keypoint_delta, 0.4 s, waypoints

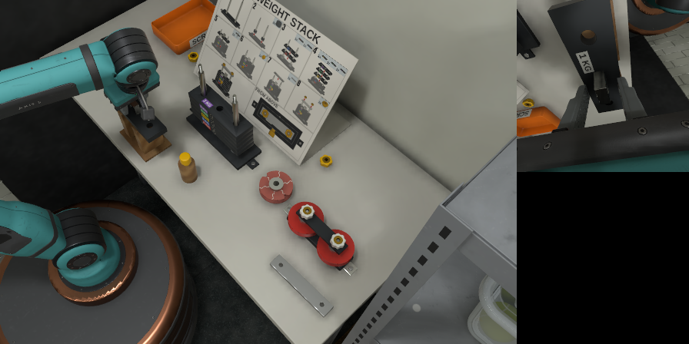R -292 858 707, -23 94 26, -75 0 -66, 40. Camera 1001, 0 85 52, 100 0 0

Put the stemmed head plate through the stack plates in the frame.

R500500499470500475530500527
